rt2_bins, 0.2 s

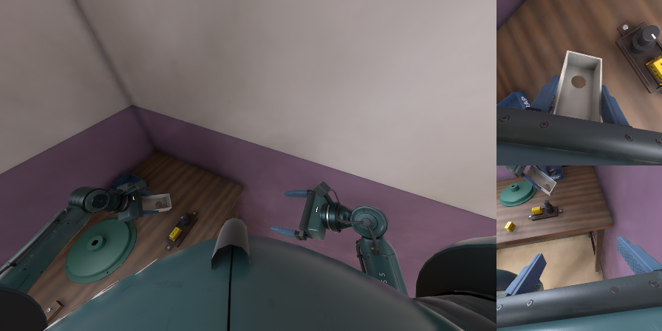R 327 -125 185, 44 71 -55, 87 -49 6, 110. L 437 325 85, 41 -26 -88, -91 -24 -35, 57. Base. Camera 108 -6 639, 66 -5 -75, -7 -100 0

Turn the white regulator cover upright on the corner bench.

0 128 128 128 128 128 128 0 121 128 129 165 134 100 146 128 128 128
